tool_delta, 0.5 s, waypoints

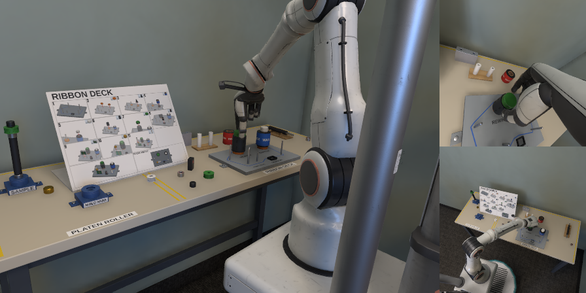R 96 344 1227, 0 99 10, -8 -10 99, 37, tips 21 26 177, 21 107 178, 9 62 105, -14 57 94, -30 55 84. Base. Camera 450, 2 32 95, 100 -5 0

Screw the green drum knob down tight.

R500500500500501500492t500506500i500495500m500500500r500500499l500500500 B500500500
